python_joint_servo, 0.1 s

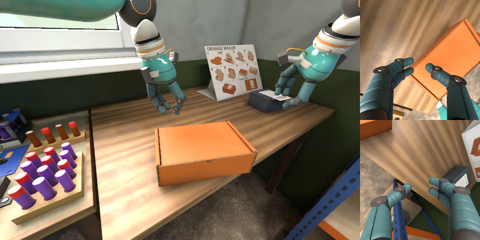R joints 83 74 -79 99 70 -59 62, 578 -310 155, 40 -2 -92, 90 -17 40, 35, tips 0 -26 145, 12 26 146, -12 26 146. L joints 86 38 -70 84 78 -71 117, 551 26 132, 15 -22 -96, -59 -80 9, 23, tips 0 20 145, 12 -21 146, -12 -20 146. Torso joints 459. Base. Head 0 31. Camera 196 0 308, 86 0 -51, 0 -100 0
right.servo_j([1.456, 1.286, -1.381, 1.733, 1.224, -1.024, 1.086])
right.gripper.move(0.035)
right.move_thumb(0.000, -0.026, 0.145)
right.move_index(0.012, 0.026, 0.146)
right.move_middle(-0.012, 0.026, 0.146)
left.servo_j([1.499, 0.670, -1.225, 1.463, 1.355, -1.234, 2.042])
left.gripper.move(0.023)
left.move_thumb(0.000, 0.020, 0.145)
left.move_index(0.012, -0.021, 0.146)
left.move_middle(-0.012, -0.020, 0.146)
torso.move(0.459)
base.move(0.000, 0.000, 0.000)
head.move(-0.002, 0.541)

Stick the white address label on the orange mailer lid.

right.servo_j([1.426, 1.286, -1.375, 1.652, 1.107, -0.979, 1.144])
right.gripper.move(0.031)
right.move_thumb(0.000, -0.025, 0.145)
right.move_index(0.012, 0.024, 0.146)
right.move_middle(-0.012, 0.024, 0.146)
left.servo_j([1.540, 0.648, -1.242, 1.468, 1.359, -1.341, 2.203])
left.gripper.move(0.017)
left.move_thumb(0.000, 0.015, 0.143)
left.move_index(0.012, -0.017, 0.145)
left.move_middle(-0.012, -0.016, 0.145)
head.move(-0.003, 0.541)
